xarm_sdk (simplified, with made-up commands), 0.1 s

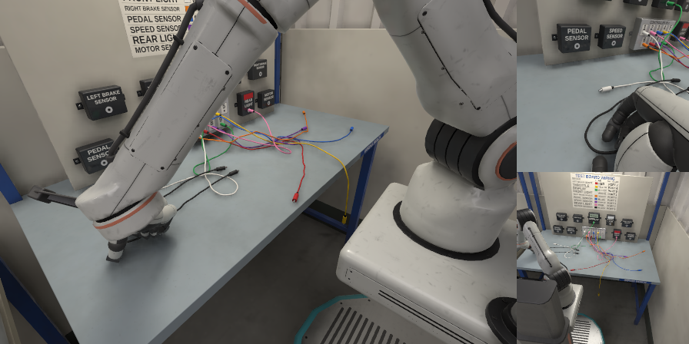R 584 398 -1, 34 27 -90, 63 -78 0, 13, tips 24 42 155, 25 91 157, 9 62 105, -14 57 94, -30 56 85. Base. Camera 85 503 422, 57 -64 -52, -76 -65 -2
arm.set_servo_cartesian([583.8, 398.4, -1.4, 179.8, -25.7, 39.0])
arm.set_gripper_position(78)
arm.move_thumb(24.3, 42.4, 154.6)
arm.move_index(24.5, 90.7, 156.6)
arm.move_middle(9.2, 61.7, 105.3)
arm.move_ring(-13.8, 57.4, 93.8)
arm.move_little(-30.4, 55.8, 84.6)
base.move(0.0, 0.0, 0.0)

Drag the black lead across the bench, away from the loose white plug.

arm.set_servo_cartesian([583.7, 398.3, -2.0, 179.8, -25.6, 39.0])
arm.set_gripper_position(38)
arm.move_thumb(24.3, 47.4, 154.6)
arm.move_index(25.5, 85.7, 156.6)
arm.move_middle(9.1, 62.0, 104.8)
arm.move_little(-29.9, 55.2, 84.0)
